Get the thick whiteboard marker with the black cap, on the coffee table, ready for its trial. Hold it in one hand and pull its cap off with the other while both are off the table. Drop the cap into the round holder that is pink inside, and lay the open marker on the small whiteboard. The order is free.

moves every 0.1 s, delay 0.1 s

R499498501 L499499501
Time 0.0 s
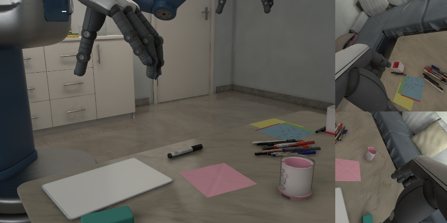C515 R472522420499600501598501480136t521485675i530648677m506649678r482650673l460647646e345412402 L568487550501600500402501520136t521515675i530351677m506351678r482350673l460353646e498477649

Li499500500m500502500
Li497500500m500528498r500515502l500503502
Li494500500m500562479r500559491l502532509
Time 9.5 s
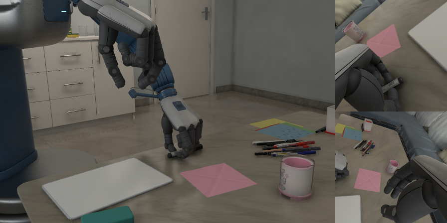C515 R479529427498598518600501509026t521543677i534590678m509590678r486557594l470555585e347433397 L508604499500600500442500581004t524452654i525416657m509438606r486443594l470445585e469530632

Lt501496497i501505497m500500498r500500498l501499498
Lt501490495i501509495m500501495r500500496l501499496
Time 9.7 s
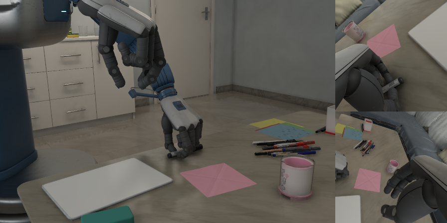C515 R479529427498598518600501509026t521543677i534590678m509590678r486557594l470555585e347433397 L508604499500600500442500581003t524452655i526418657m509438606r486443594l470445585e469529632

Lt502486493i503513493r500500496
Lt501487495i502512494m500500495r500500496l501499496
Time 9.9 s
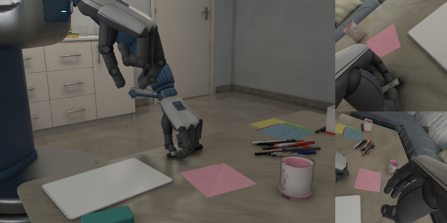C515 R479529427498598518600501509026t521543677i534590678m509590678r486557594l470555585e347433397 L508604499500600500442500581002t525452654i526419656m509438604r486443592l470444583e468530632

Re499513499 Lt501486495i502513494m500500495r500500496l501499496
Re497519499 Lr500500496
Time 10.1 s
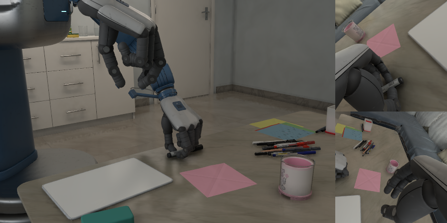C515 R479529427498598518600501509026t521543677i534590678m509590678r486557594l470555585e347433397 L508604499500600500442500581000t525451653i527419655m509439600r486443589l470444580e468530632

Re495523498 Lm500500496r499499496l500499497e500499498
Re496522499 Lm500500496r499499496l500499497
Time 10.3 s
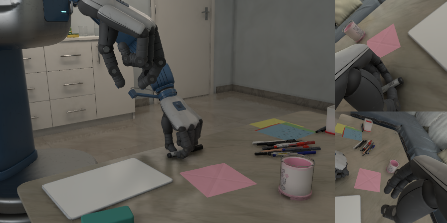C515 R479529427498598518600501509026t521543677i534590678m509590678r486557594l470555585e346435397 L508604499500600500442500581000t524450654i526419656m509439597r486443586l470443578e469530632

Re497520499 Le499497498
Re498520499 Lt502487494m500500496r500499496l500499497
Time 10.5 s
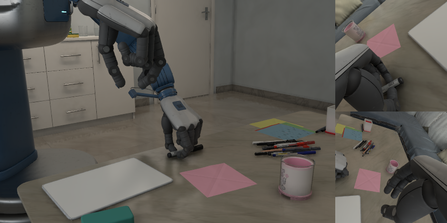C515 R479528427498598518600500509026t521543677i534590678m509590678r486557594l470555585e346437397 L508604499500600500442500581000t524450654i526419656m509439595r486442584l470442576e469530632

L500498501
Re497518499 Lm500499497r500498498l500499498
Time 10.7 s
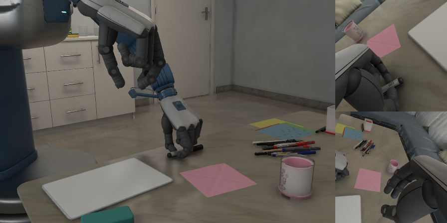C515 R479528427498598518600500509026t521543677i534590678m509590678r486557594l470555585e345439397 L508604499500600500442500581000t524450654i526419656m509439593r486442582l469442575e469529632

R499499501 L500497501
R501500503501498500500 L499491501m500498498r499498499
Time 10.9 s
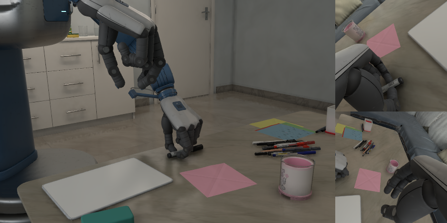C515 R479529427498598518600501509026t521543677i534590678m509590678r486557594l470555585e345440397 L508604499500600500442500581000t524450654i526419656m509438591r486441581l469441573e468529632

R502505505503495500500 L498485500500501499500
R505507506505492500500 L497478497500504497500
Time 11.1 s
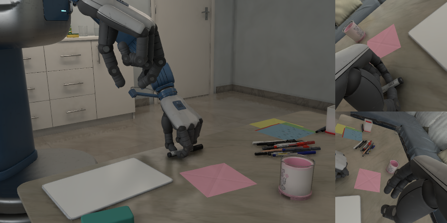C515 R479529428498598519600500510026t521543677i534590678m509590678r486557594l470555585e345443397 L508603499500600500442500581001t524450654i526419656m509437590r486440580l469441573e469529632

R507507506506490499500 L495475494501507495500
R508507507506490499500 L493476492502511492500
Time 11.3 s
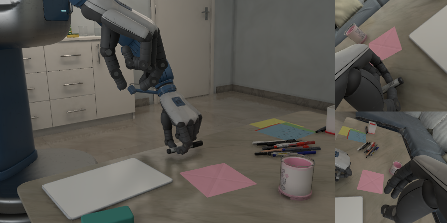C515 R480530429497598522599500515026t521543677i534590678m509590678r486557594l470555585e345449397 L507599499502600500444501583001t524450654i526419656m509436589r485440580l469441573e469528633

R507506506506490499500 L490479490502515489500
R507506506506489500500 L489482489502516488500
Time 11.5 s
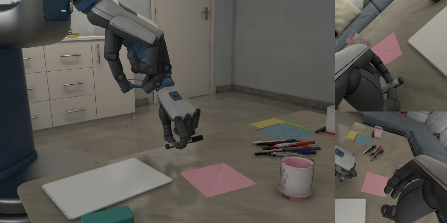C515 R482532430496597526597498522026t521543677i534590678m509590678r486557594l470555585e347459397 L507595497507600501449503586001t524450654i526419656m509436589r485440580l469441573e471526633

R507505506506489500500 L489485489502516488500
R508505506507489500500 L489488488502516488500e512488493
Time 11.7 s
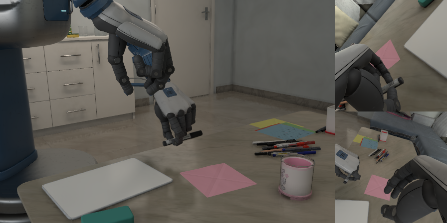C515 R483533431494595530596497529026t521543677i534590678m509590678r486557594l470555585e350468398 L505591495516599501460506591001t524450654i526419656m509436589r485440580l469441573e473524632

R507504505507489499500 L488491488502516488500
R507505505506489499500 L489490488502516488500
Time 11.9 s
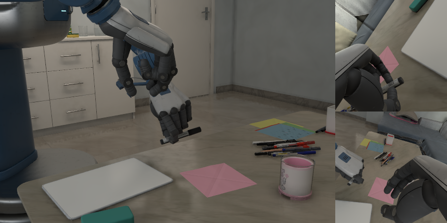C515 R485534433492594534593495536026t521543677i534590678m509590678r486557594l470555585e354476400 L503589492525597500471507595001t524450654i526419656m509436589r485440580l469441573e475522631

R506504505506489500500 L488491488502516488500
R506505506506489500500 L488493488502516488500
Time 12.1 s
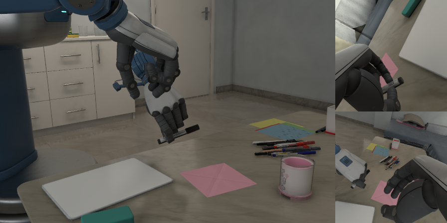C515 R486535434490592537590492543026t521543677i534590678m509590678r486557594l470555585e358483402 L501587489533594499482508598001t524450654i526419656m509436589r485440580l469441573e477520630

R507505506506490500500 L488494488502517488500
R507505506506490500500 L488494488502516489500
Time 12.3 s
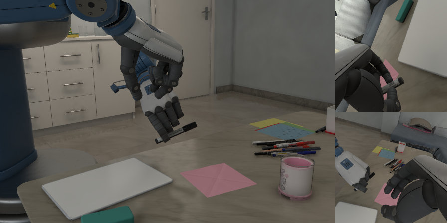C515 R488536435487591540586490550026t521543677i534590678m509590678r486557594l470555585e363488404 L499586487541591496494507600001t524450654i526419656m509436589r485440580l469441573e478518629

R507504506506489500500 L488494488502516489500
R506505506507489499500 L488495487502516488500
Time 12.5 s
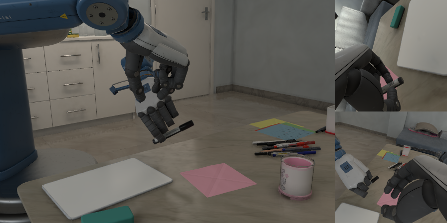C515 R489538436485589543582487555026t521543677i534590678m509590678r486557594l470555585e368492406 L498584484548587492506506600001t524450654i526419656m509436589r485440580l469441573e480516627

R506505506507489499500 L489495487502516488500
R505506506506489500500 L488495487502516488500
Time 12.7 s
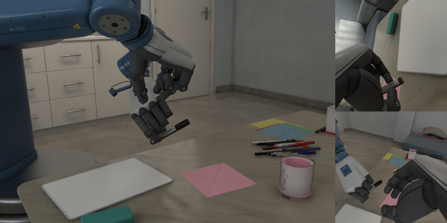C515 R490539437482587547578483561026t521543677i534590678m509590678r486557594l470555585e373496408 L496583481554583488517503598001t524450654i526419656m509436589r485440580l469441573e481514626

R505506507506489500500 L488494487502516488500
R505507507506489500500 L487495487503516489500e510481484
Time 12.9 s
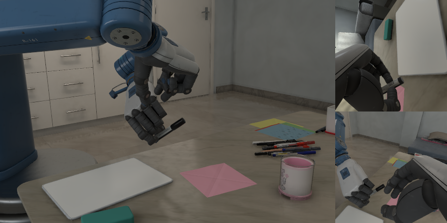C515 R492540438479584549573480566026t521543677i534590678m509590678r486557594l470555585e379499410 L494582478560578483528500596001t524450654i526419656m509436589r485440580l469441573e482512623

R504508508506489500500e532506512 L488494486503516489500e510479483
R504509509506489500500 L487493485502516488500e509479482
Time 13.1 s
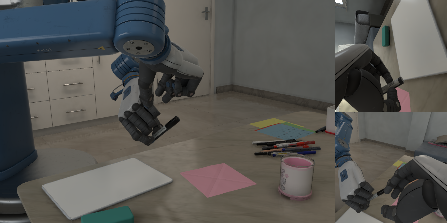C515 R492541439476582551568476570026t521543677i534590678m509590678r486557594l470555585e385502413 L491581475564573477538495592001t524450654i526419656m509436589r485440580l469441573e484509621

R502510509505489500500 L487492484502516489500e507480482
R501510510505491500500 L488492485502515490500e507480481
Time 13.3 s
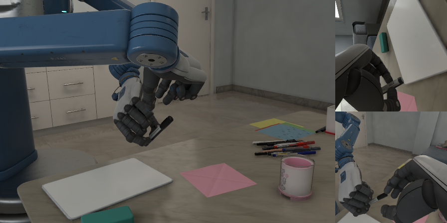C515 R493543441472580553562473574026t521543677i534590678m509590678r486557594l470555585e390503415 L489580471567568471548490587001t524450654i526419656m509436589r485440580l469441573e486505618

R499510510504493500500 L489492486502512491500e506481482
R498509509502496500500 L491492490501509494500e505485485
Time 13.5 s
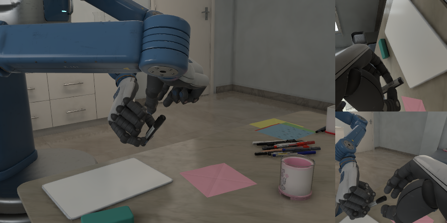C515 R493546443468578554557470577026t521543677i534590678m509590678r486557594l470555585e395504417 L487578468569563465556484582001t524450654i526419656m509436589r485440580l469441573e487501614

R497508508500498500500 L493492493501506496500
R497506506
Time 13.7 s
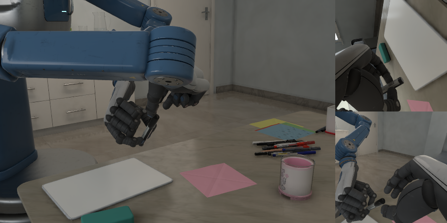C515 R493548444467577555554468578026t521543677i534590678m509590678r486557594l470555585e397506419 L485577465570560461560481578001t524450654i526419656m509436589r485440580l469441573e488498611

R497503504
R498500502
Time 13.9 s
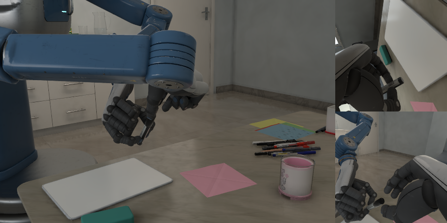C515 R493549446466577554554468578026t521543677i534590678m509590678r486557594l470555585e396506419 L484576464570559459562479576001t524450654i526419656m509436589r485440580l469441573e488497610

hold
hold
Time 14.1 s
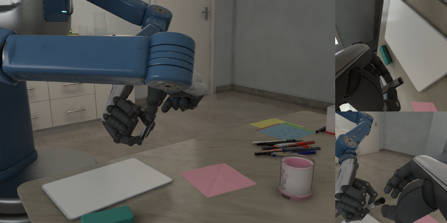C515 R492550446466577554554469578026t521543677i534590678m509590678r486557594l470555585e396507419 L484576464570559460562479576001t524450654i526419656m509436589r485440580l469441573e488496610

hold
hold
R500499501
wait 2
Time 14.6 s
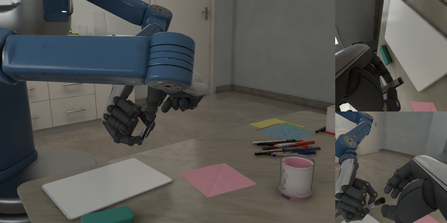C515 R492550446466577554554469578026t521543677i534590678m509590678r486557594l470555585e396507419 L484576464570559460562479576001t524450654i526419656m509436589r485440580l469441573e488496610

hold
R497502505
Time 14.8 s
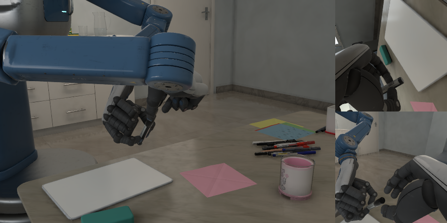C515 R493550446466577554554469578026t521543677i534590678m509590678r486557594l470555585e396507419 L484576464570559460562479576001t524450654i526419656m509436589r485440580l469441573e488496610

R495507508501500500500
R492511512502500501500
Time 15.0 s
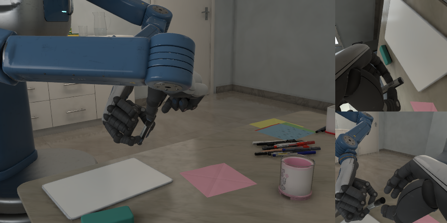C515 R492551447466577554554469578026t521543677i534590678m509590678r486557594l470555585e396507419 L484576464570559460562479576001t524450654i526419656m509436589r485440580l469441573e488496610

R492512512503500502500t500503500i500499500m500498500
R492511512i500501500m500499500
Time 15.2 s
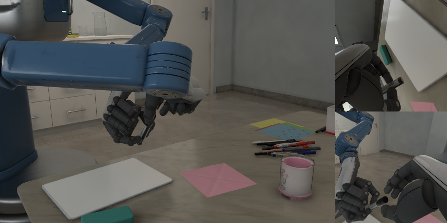C515 R491553449466576556554468578026t521543677i534590678m509590678r486557594l470555585e395509420 L484576464570559460562479576001t524450654i526419656m509436589r485440580l469441573e488496610

R493510510t501508498i500497499m500497499r500500499l500500499
R494507508t500501500i500499500m500499500r500501500l501500500
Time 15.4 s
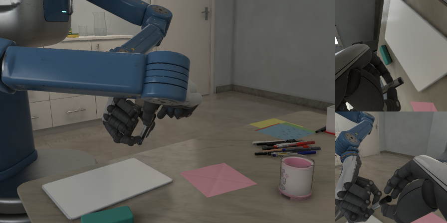C515 R489556451465575556554467577023t521545677i534590678m509589678r486557594l470555585e394510421 L484576464570559460562479576001t524450654i526419656m509436589r485440580l469441573e488496610

R496504505t500502499i500501500r500501500 Lt503487494r500499499
R498502503t500506499i499499500m500497499r500500498l501501498
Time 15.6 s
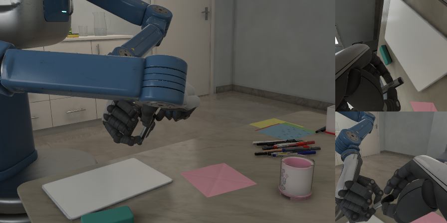C515 R488557453465575556554467577019t521547676i534589677m509588678r486557593l470555584e392511421 L484576464570559460562479576001t524450654i526419656m509436589r485440580l469441573e488496610

Rt501514496i499495498m500494497r500500496l501500496
Rt501513496i499493498m500494497r500500496l501500496
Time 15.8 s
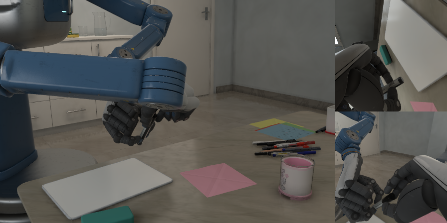C515 R488558453465575556554467577016t522551675i533589677m509587677r486557592l470556583e392512421 L484576464570559460562479576001t525450654i526419656m509436589r486439580l469441572e488496610

Rt500494502i501500501m500502501r500500502l500500502
Rt500502500i500499500m500498500r500500502l500500502
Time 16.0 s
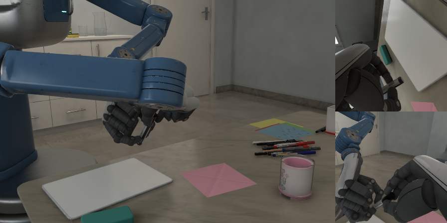C515 R488558453465575556554467577010t522555674i533587677m509585676r486557590l470556581e392512421 L484576464570559460562479576001t525450654i526419656m509436589r486439580l469441572e488496610

Rt501513496i499494499m500493498r500501498l500501499
Rt503525490i498489496m499488495r500500496l501500496
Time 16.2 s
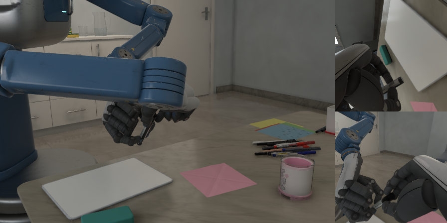C515 R488558453465575556554467577012t522553675i533587677m509585677r486557592l470556583e392512421 L484576464570559460562479576001t525450654i526419656m509436589r486439580l469441572e488496610

Rt502522491r500500496l501501496
Rt502522491i498488496m499488495r499500496l501501497
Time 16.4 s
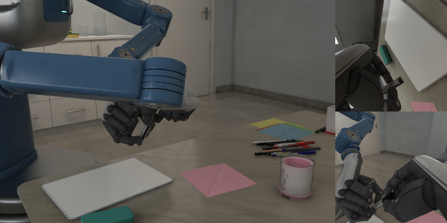C515 R488558453465575556554467577007t522556674i533586677m508583676r486557589l470556580e392512421 L484576464570559460562479576001t525450654i526419656m509436589r486439580l469441572e488496610

Rt502521492r499501496l501501497
Rr500501496l500501497
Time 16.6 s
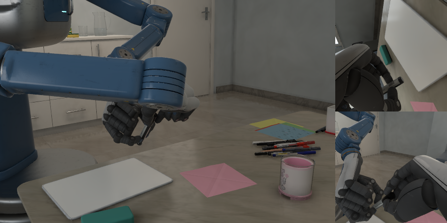C515 R488558453465575557554467577007t522556674i533586677m508583676r486557587l470557578e392512421 L484576464570559460562479576001t525450654i526419656m509436589r486439580l469441572e488496610

Rt502522492r500501496l500501497
hold
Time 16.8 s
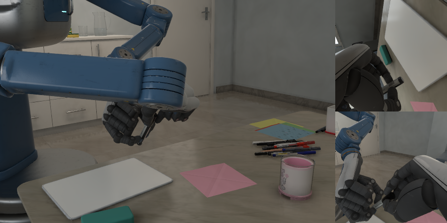C515 R488558453465575557554467577007t522556674i533585677m508582676r486558584l470558576e392512421 L484576464570559460562479576001t525450654i526419656m509436589r486439580l469441572e488496610

Ri498488496r499501497l500501497
Rt502525490i498486496m500488495r499501497 Lt502484493i503515492
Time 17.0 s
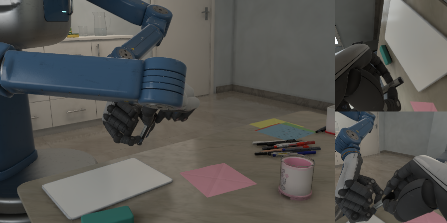C515 R488558453465575557554467577007t522556675i533585677m508583676r486558583l470558575e392512421 L484576464570559460562479576001t525450654i526419656m509436589r486439580l469441572e488496610

R500497500t502527488i498485495m500487494r500502498l500501498 L499499501t503481491i504518489
R500496499t502528488i498484495m500486494r500502498 L499500501t503480491
